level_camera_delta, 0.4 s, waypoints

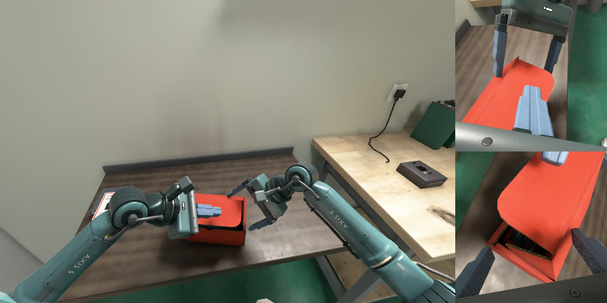R 42 470 355, -62 77 13, -56 -56 61, 100. L -31 415 308, 74 56 37, 20 34 -92, 0. Base. Head 10 36. Camera 616, 0 59 81, 100 0 0

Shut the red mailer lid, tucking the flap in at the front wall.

R500500500501499500499 L506536508481473490500 B500500500
